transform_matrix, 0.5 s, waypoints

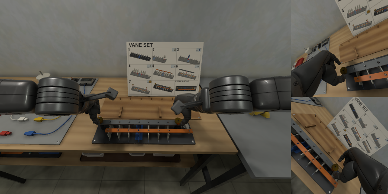R 439 -133 917, 0 0 -100, 97 25 0, 23, tips 15 21 124, 15 73 125, 6 44 74, -10 40 66, -21 39 59. L 444 188 916, 0 0 -100, -97 -25 0, 22, tips 14 -21 124, 15 -73 126, 6 -43 74, -10 -40 66, -22 -39 60. Base. Head 0 32. Camera 169 0 1265, 74 0 -67, 0 -100 0
right matrix: -0.249 0.968 0.003 0.439 0.968 0.249 -0.004 -0.133 -0.005 0.002 -1.000 0.917; gripper: 0.023; thumb: 0.015 0.021 0.124; index: 0.015 0.073 0.125; middle: 0.006 0.044 0.074; ring: -0.010 0.040 0.066; little: -0.021 0.039 0.059
left matrix: 0.247 -0.969 0.003 0.444 -0.969 -0.247 -0.003 0.188 0.004 -0.002 -1.000 0.916; gripper: 0.022; thumb: 0.014 -0.021 0.124; index: 0.015 -0.073 0.126; middle: 0.006 -0.043 0.074; ring: -0.010 -0.040 0.066; little: -0.022 -0.039 0.060
base: 0.000 0.000 0.000
head: 0.000 0.559

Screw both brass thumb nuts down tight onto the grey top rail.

right matrix: -0.247 0.969 0.002 0.439 0.969 0.247 -0.003 -0.133 -0.004 0.001 -1.000 0.910; gripper: 0.022; thumb: 0.015 0.022 0.124; index: 0.015 0.071 0.125; middle: 0.006 0.044 0.075; ring: -0.010 0.040 0.065
left matrix: 0.245 -0.970 0.000 0.443 -0.970 -0.245 -0.002 0.188 0.002 0.001 -1.000 0.908; gripper: 0.023; thumb: 0.015 -0.022 0.124; index: 0.015 -0.071 0.126; little: -0.021 -0.039 0.059
